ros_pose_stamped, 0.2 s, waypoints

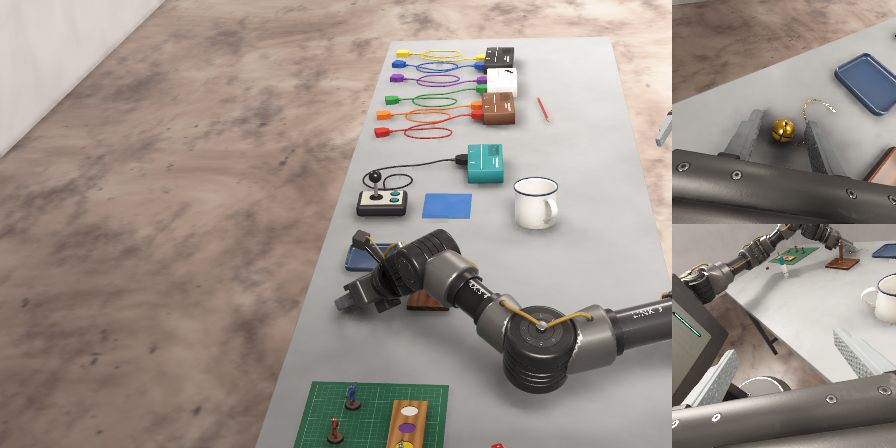R 489 -87 168, -26 90 -34, 96 24 -12, 110. L 666 609 20, 80 0 -60, 0 -100 0, 50. Camera -753 1626 1022, 74 -51 -44, -60 -80 -7
right_pose: {position: {x: 0.4886, y: -0.0868, z: 0.1677}, orientation: {x: -0.532, y: -0.624, z: -0.314, w: 0.478}}
right_gripper: {position: 0.1100}
left_pose: {position: {x: 0.6664, y: 0.6085, z: 0.0196}, orientation: {x: -0.895, y: -0.001, z: -0.446, w: 0.001}}
left_gripper: {position: 0.0503}

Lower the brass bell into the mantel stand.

right_pose: {position: {x: 0.4883, y: -0.0870, z: 0.1678}, orientation: {x: -0.532, y: -0.624, z: -0.314, w: 0.478}}
left_pose: {position: {x: 0.6667, y: 0.6089, z: 0.0180}, orientation: {x: -0.895, y: -0.001, z: -0.446, w: 0.001}}
